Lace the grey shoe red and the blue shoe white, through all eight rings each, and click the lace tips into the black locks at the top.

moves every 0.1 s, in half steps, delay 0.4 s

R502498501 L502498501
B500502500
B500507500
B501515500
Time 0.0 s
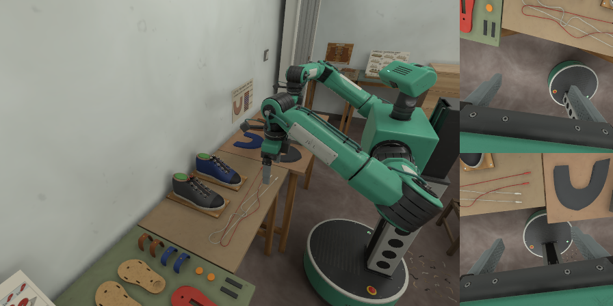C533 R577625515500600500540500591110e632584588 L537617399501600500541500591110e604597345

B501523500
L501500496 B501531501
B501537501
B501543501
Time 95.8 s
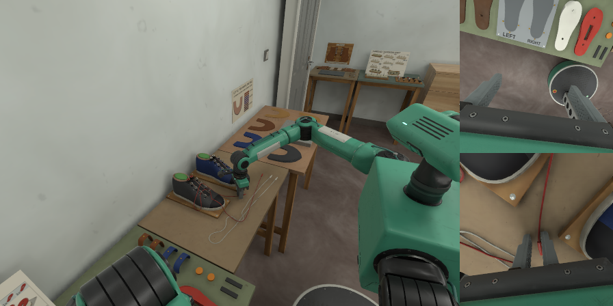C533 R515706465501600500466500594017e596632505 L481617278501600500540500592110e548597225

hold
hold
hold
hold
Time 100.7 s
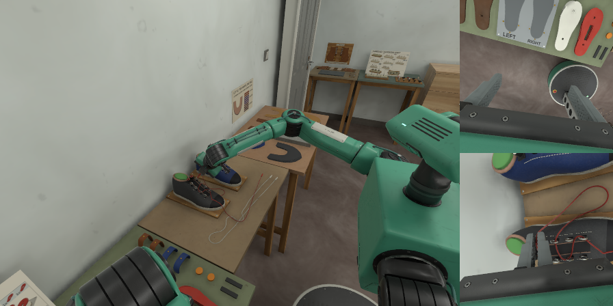C533 R468671466461575554572561467006e569614479 L481617278501600500540500592110e548597225

R502500500
R500502498498502500500
R498504499
R498504499499504502500
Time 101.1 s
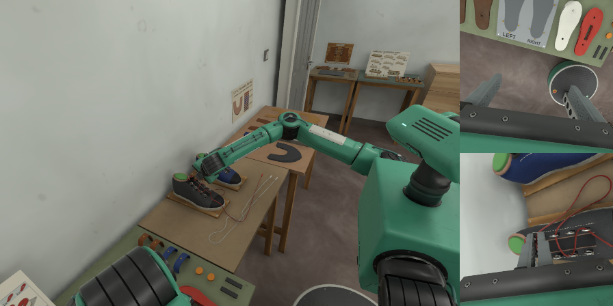C533 R467672465462572558568564465006e568614477 L481617278501600500540500592110e548597225

R498504499499504502500
R498504499499504502500
R498504499499504502500
R497504497499502502500
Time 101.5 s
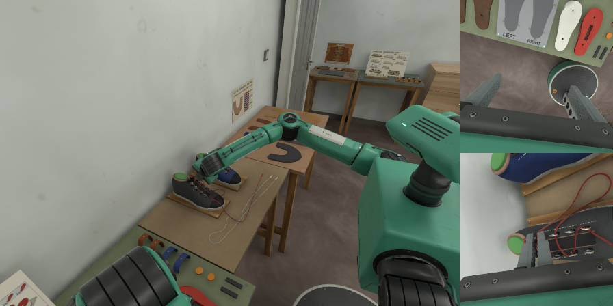C533 R466673464462572558568564464006e567615476 L481617278501600500540500592110e548597225

R497502495
R497500495
R497500495
R497502495
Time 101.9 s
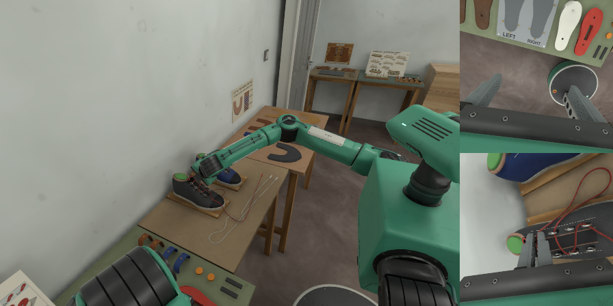C533 R465674464463572558565565461006e565616475 L481617278501600500540500592110e548597225

R497502495
R497502495
R499500494
R499498496
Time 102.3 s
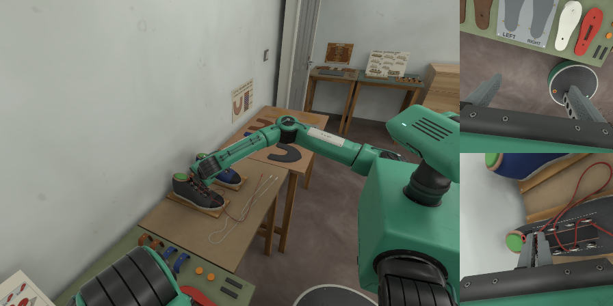C533 R463674462463572558565565461006e564617474 L481617278501600500540500592110e548597225

R501496496
hold
R501498496
R501498496
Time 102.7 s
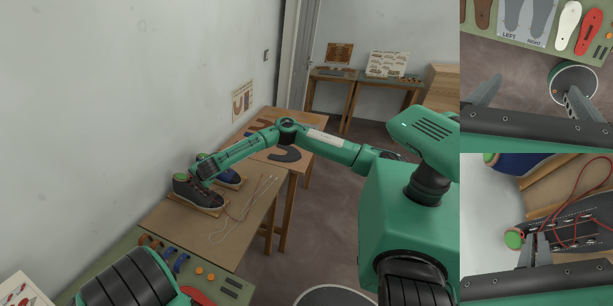C533 R462675461462572558565565461006e563618472 L481617278501600500540500592110e548597225

R499500494
R497500497495494503500
R498502499485486508500
R499502502478482512500e527502541
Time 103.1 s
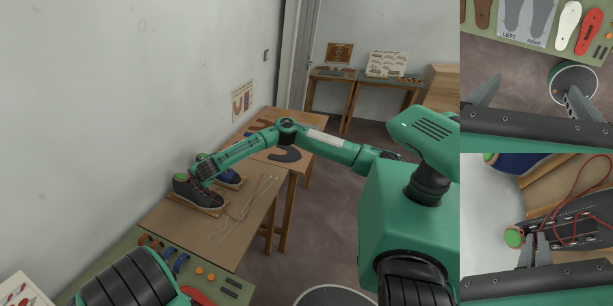C533 R462675460463572558565565461006e563618472 L481617278501600500540500592110e548597225

R499502502476480512500
R498500499478480512500
R498500499480480511500
R498500499486486510500
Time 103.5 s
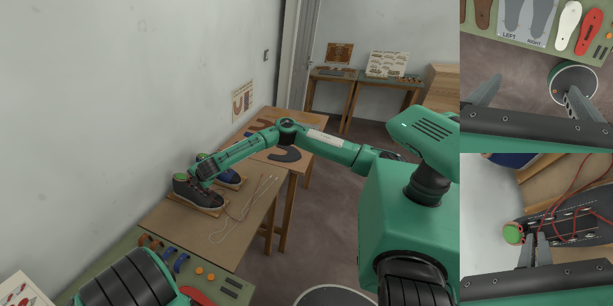C533 R461676459456575550565565461006e566618477 L481617278501600500540500592110e548597225

hold
R501498498
hold
R502498500
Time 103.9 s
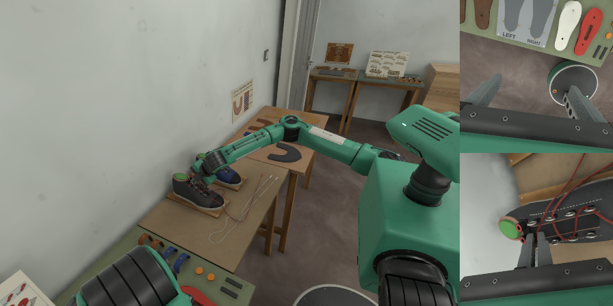C533 R460676459444577531566564460006e572621485 L481617278501600500540500592110e548597225

hold
hold
hold
hold
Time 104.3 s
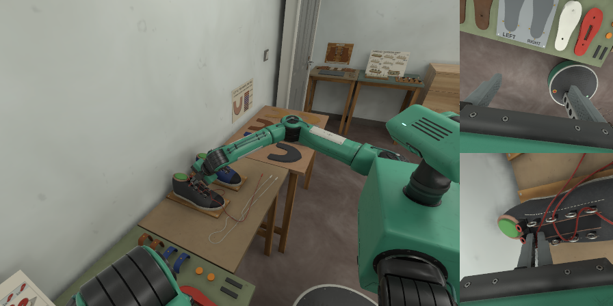C533 R460677459443577530566564460006e573621485 L481617278501600500540500592110e548597225

R502498500500500500510
R502498500500500500506
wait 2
R504492499
R511484495502496500500
R513478486503494497500
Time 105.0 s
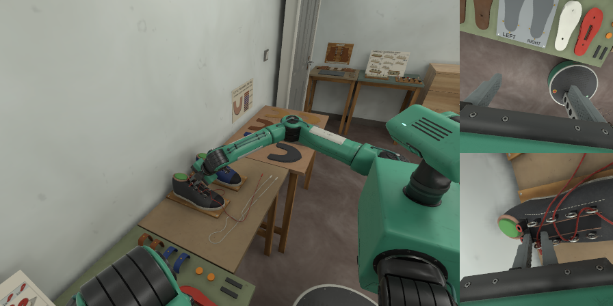C533 R460677459443577530566564460012e573621485 L481617278501600500540500592110e548597225

R507482478503496497500
R497490472502496500500
R490496476
R492500484
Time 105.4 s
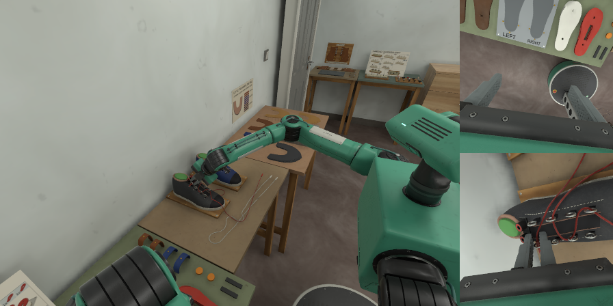C533 R461675458443577529567564462012e573620486 L481617278501600500540500592110e548597225

R498500490
hold
hold
hold
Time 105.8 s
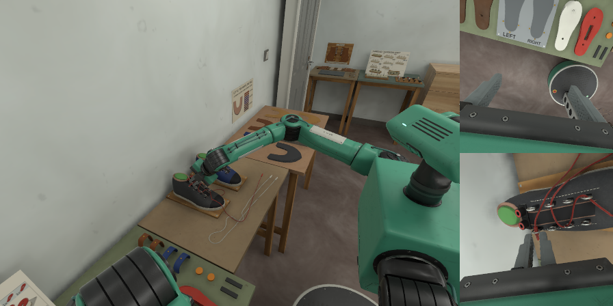C533 R459673453443577529568564465012e571620483 L481617278501600500540500592110e548597225

R497506505505504497500
R491514506509506496500
R489516505505504497500e482502476
R492514508502502500500
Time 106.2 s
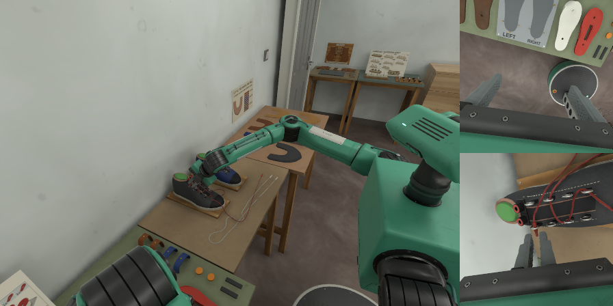C533 R459673452443577529568564465012e570620483 L481617278501600500540500592110e548597225

hold
hold
R502498501
R502498501
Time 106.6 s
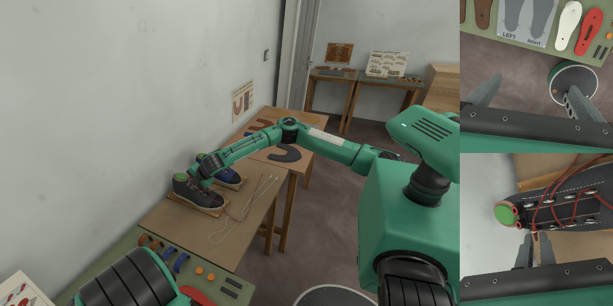C533 R457677453446577534569564465012e567620479 L481617278501600500540500592110e548597225

R502498501500500500488
hold
hold
hold
R502498500
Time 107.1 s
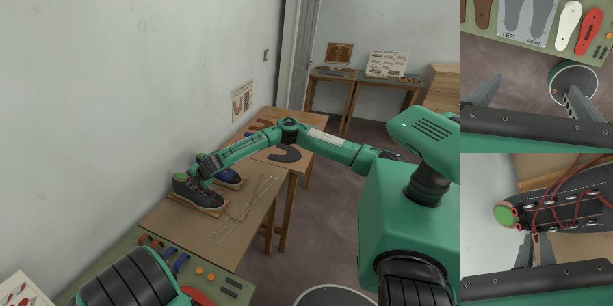C533 R456677454446577534569564465009e567620479 L481617278501600500540500592110e548597225

R497498488
R492498475500500498500
R496494460493490489500
R508490449486480479500
R526490440482470469500
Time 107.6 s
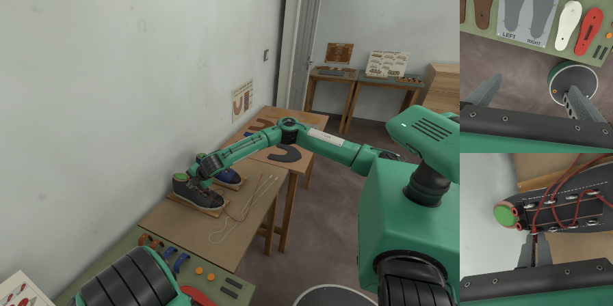C533 R456677453446577534569564465005e567621478 L481617278501600500540500592110e548597225

R541498432481464464500e490502486
R558512426485464467500e494502491
R567526423493468473500
R574536424499470478500
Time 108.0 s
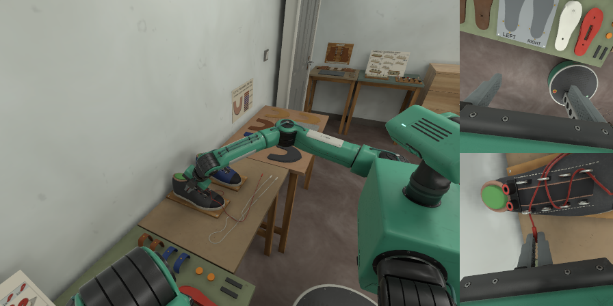C533 R457676442454586521581550471005e564621474 L481617278501600500540500592110e548597225

R576538423499472478500
R576540423499472478500e491518488
R574540424500472477500e487516481
R574538426501472479500e484518477
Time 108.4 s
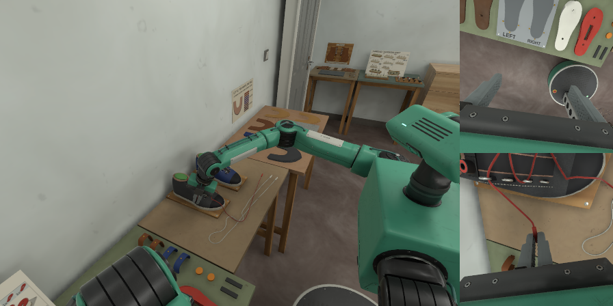C533 R470681426471596506595530490005e564622474 L481617278501600500540500592110e548597225

R574538426499472480500e483520475
R572538424499472480500e483524471
R565536424500476482500e478524462
R553530425499484488500e477520458
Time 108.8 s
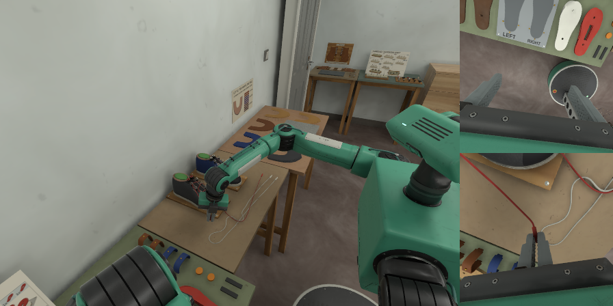C533 R486690409486599501598514511005e562626471 L481617278501600500540500592110e548597225

R541526426500492494500e479518458
R530520431500496498500e479512456
R522518441
R511516477
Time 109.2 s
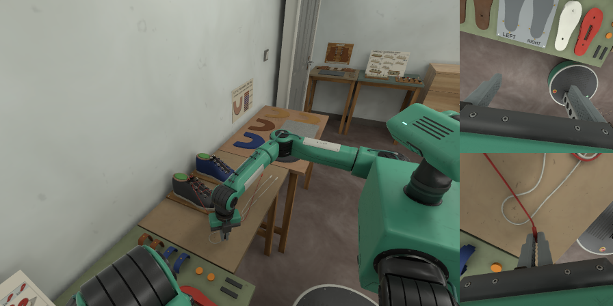C533 R500698392499600500596501528005e558630464 L481617278501600500540500592110e548597225

R499516513
R494514526
R495512522
R499506513
